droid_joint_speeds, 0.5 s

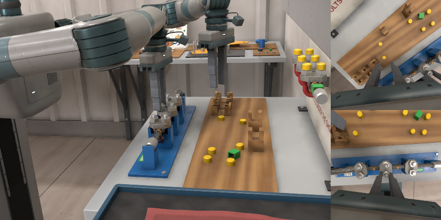R joints 98 14 -88 109 -82 92 -76, 497 26 93, 0 0 -100, -15 -99 0, 23. L joints 97 30 -83 89 -85 100 -147, 656 154 131, 1 0 -100, -45 -89 0, 35. Torso joints 613. Camera 818 -1006 447, -27 91 -33, 96 26 -6

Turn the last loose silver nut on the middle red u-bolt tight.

[0.06, -0.01, -0.06, -0.01, 0.03, -0.06, 0.85, 1.00, 0.00, 0.00, 0.00, 0.00, 0.00, 0.00, 0.00, 0.73, -0.002]
